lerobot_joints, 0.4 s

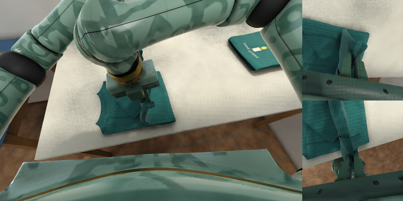R joints 107 2 -92 112 142 -122 144, 323 9 995, 3 -22 -97, 14 -97 22, 8. L joints 78 17 -57 92 120 -130 -60, 514 38 995, 4 -23 -97, 13 -96 23, 8. Torso joints 295. Base. Camera 147 -3 1311, 46 -2 -89, -5 -100 0
{"right_j1.pos": 106.8, "right_j2.pos": 2.5, "right_j3.pos": -91.6, "right_j4.pos": 112.5, "right_j5.pos": 141.6, "right_j6.pos": -121.9, "right_j7.pos": 143.8, "right_grip.pos": 7, "left_j1.pos": 78.3, "left_j2.pos": 17.2, "left_j3.pos": -56.7, "left_j4.pos": 92.4, "left_j5.pos": 119.6, "left_j6.pos": -129.8, "left_j7.pos": -59.7, "left_grip.pos": 8, "t1.pos": 294.9, "forward.pos": 0.0, "left.pos": 0.0, "turn_left.pos": 0.0}

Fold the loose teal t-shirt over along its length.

{"right_j1.pos": 114.3, "right_j2.pos": 8.9, "right_j3.pos": -90.5, "right_j4.pos": 116.2, "right_j5.pos": 150.9, "right_j6.pos": -124.7, "right_j7.pos": 142.3, "right_grip.pos": 5, "left_j1.pos": 83.7, "left_j2.pos": 10.6, "left_j3.pos": -55.9, "left_j4.pos": 86.6, "left_j5.pos": 121.7, "left_j6.pos": -130.5, "left_j7.pos": -57.2, "left_grip.pos": 5, "t1.pos": 294.7, "forward.pos": 0.0, "left.pos": 0.1, "turn_left.pos": 0.0}
